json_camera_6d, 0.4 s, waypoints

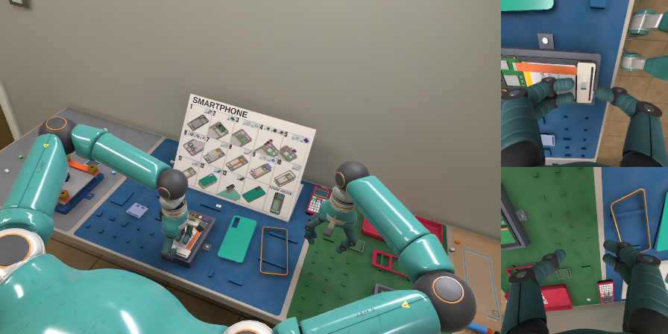R 197 195 962, -11 74 66, -89 -36 27, 56, tips 0 -37 145, 12 36 147, -12 36 147. L -197 219 1007, -7 76 64, -34 59 -73, 27, tips 0 22 130, 12 -21 130, -12 -22 131. Base. Camera 881, 9 -76 -65
{"right": {"position": [0.197, 0.195, 0.962], "rotation": [-0.441, 0.559, -0.702, -0.891, -0.365, 0.270], "gripper": 0.056, "thumb": [0.000, -0.037, 0.145], "index": [0.012, 0.036, 0.147], "middle": [-0.012, 0.036, 0.147]}, "left": {"position": [-0.197, 0.219, 1.007], "rotation": [0.936, 0.275, -0.218, -0.343, 0.587, -0.733], "gripper": 0.027, "thumb": [0.000, 0.022, 0.130], "index": [0.012, -0.021, 0.130], "middle": [-0.012, -0.022, 0.131]}, "base": [0.000, 0.000, 0.000]}

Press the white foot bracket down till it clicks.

{"right": {"position": [0.197, 0.195, 0.962], "rotation": [-0.433, 0.562, -0.705, -0.895, -0.360, 0.263], "gripper": 0.056, "thumb": [0.000, -0.038, 0.145], "index": [0.012, 0.036, 0.147], "middle": [-0.012, 0.036, 0.147]}, "left": {"position": [-0.203, 0.232, 0.994], "rotation": [0.933, 0.294, -0.209, -0.339, 0.517, -0.786], "gripper": 0.027, "thumb": [0.000, 0.024, 0.130], "index": [0.012, -0.021, 0.130], "middle": [-0.012, -0.022, 0.131]}, "base": [0.000, 0.000, 0.000]}
